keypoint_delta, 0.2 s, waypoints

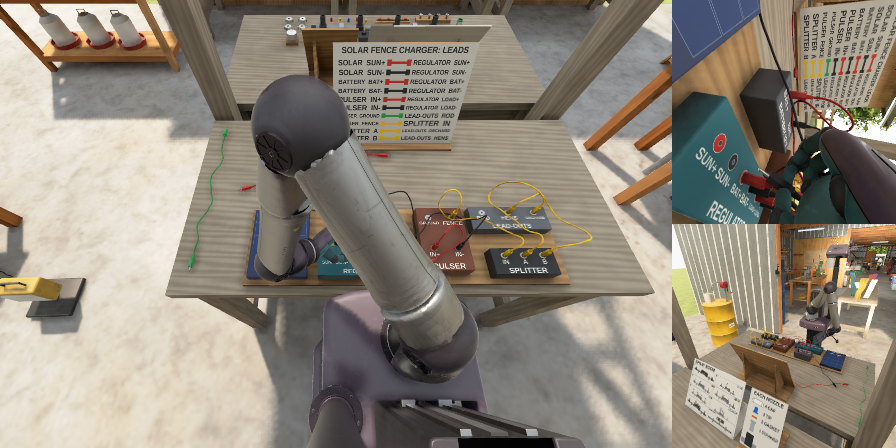R 41 686 284, 78 62 -13, 15 2 99, 0, tips 18 37 106, 18 58 108, 6 45 63, -10 43 56, -22 42 51. Base. Head 0 62. Camera 1642, 0 88 47, 100 0 0

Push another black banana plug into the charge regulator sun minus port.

R503510501500499500500499500t504521486i506477482m500499500r500499500l501500500 B500500500
